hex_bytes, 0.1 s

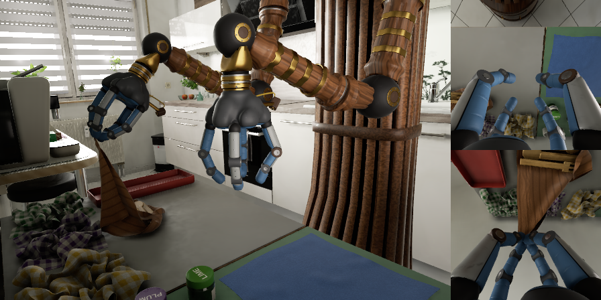R -331 115 781, -52 76 -38, -1 -46 -89, 7, tips 0 -14 177, 7 -1 174, 0 13 175, -10 1 175. L 21 197 627, 0 100 0, 99 0 -15, 64, tips 0 42 179, 42 0 179, 0 -42 179, -42 0 179. Base. Camera 1100, -1 22 98, 100 5 0

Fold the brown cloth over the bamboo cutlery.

800800800800800800FFF800800800800800800800800800800800800800800800800800800AB4800800800800800800800800800800800800800800800
